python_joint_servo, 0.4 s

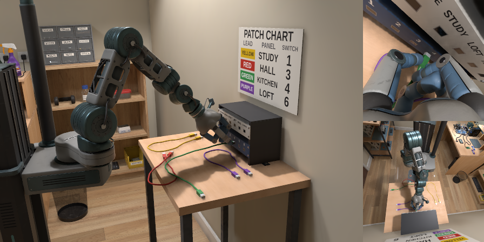R joints 59 -88 21 120 21 1 109, 624 -19 912, 67 -5 -74, 0 -100 6, 9, tips 0 -14 157, -14 0 130, 0 14 157, 23 0 97. Torso joints 562. Base. Camera 234 -1149 1372, 18 94 -30, 98 -20 -4
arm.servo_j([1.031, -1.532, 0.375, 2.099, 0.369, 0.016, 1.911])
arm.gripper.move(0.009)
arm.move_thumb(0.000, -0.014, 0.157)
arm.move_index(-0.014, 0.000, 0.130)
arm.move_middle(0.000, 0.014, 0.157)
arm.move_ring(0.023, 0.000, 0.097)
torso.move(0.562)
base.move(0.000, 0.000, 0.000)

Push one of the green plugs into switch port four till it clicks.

arm.servo_j([1.031, -1.532, 0.376, 2.098, 0.371, 0.016, 1.911])
arm.gripper.move(0.022)
arm.move_thumb(0.000, -0.019, 0.156)
arm.move_index(-0.018, 0.000, 0.127)
arm.move_middle(0.000, 0.022, 0.157)
arm.move_ring(0.024, 0.000, 0.098)
